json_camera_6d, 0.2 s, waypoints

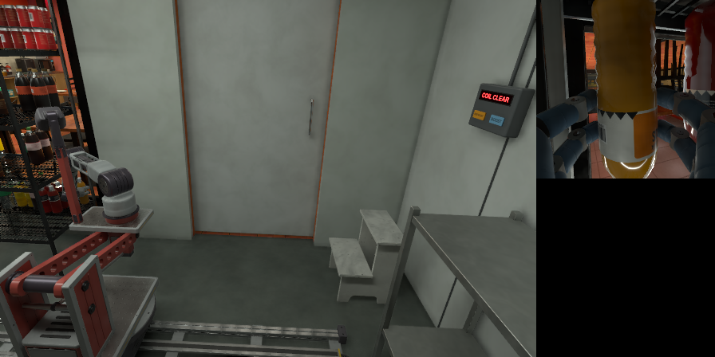R -1366 84 2134, -29 -14 95, -95 9 -28, 51, tips 18 -32 146, 18 35 146, -18 36 146, -18 -31 146. Base. Camera 1398, 3 -92 -39
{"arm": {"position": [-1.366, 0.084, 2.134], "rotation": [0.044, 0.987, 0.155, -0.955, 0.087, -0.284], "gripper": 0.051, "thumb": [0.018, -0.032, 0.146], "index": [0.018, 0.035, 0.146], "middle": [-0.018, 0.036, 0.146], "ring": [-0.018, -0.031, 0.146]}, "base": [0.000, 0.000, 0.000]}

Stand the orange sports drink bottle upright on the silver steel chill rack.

{"arm": {"position": [-1.349, 0.082, 2.099], "rotation": [0.040, 0.987, 0.157, -0.954, 0.085, -0.288], "gripper": 0.037, "thumb": [0.018, -0.010, 0.139], "index": [0.018, -0.002, 0.133], "middle": [-0.018, -0.002, 0.133], "ring": [-0.018, 0.003, 0.133]}, "base": [0.000, 0.000, 0.000]}
